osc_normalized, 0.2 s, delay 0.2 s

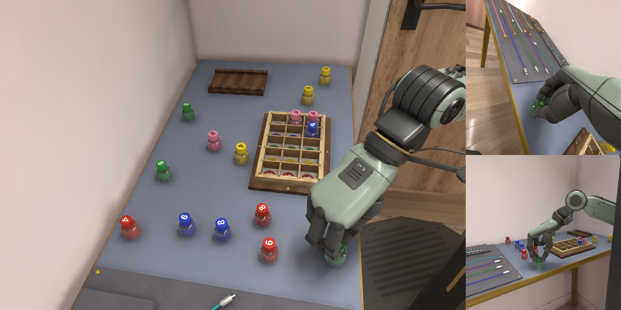R -81 398 51, -2 6 -100, -31 95 7, 13, tips 19 39 149, 31 72 151, 8 70 150, -13 48 75. Base. Camera -350 592 574, 70 -9 -71, -21 -97 -8

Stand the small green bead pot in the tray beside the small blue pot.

[0.031, -0.010, 0.178, 0.000, 0.000, 0.000, 1.00, 0.000, 0.000, 0.000, 0.000, 0.000, 0.000, 0.000, 0.000, 0.000, 0.000, 0.007, -0.008, 0.000, 0.000, 0.000]
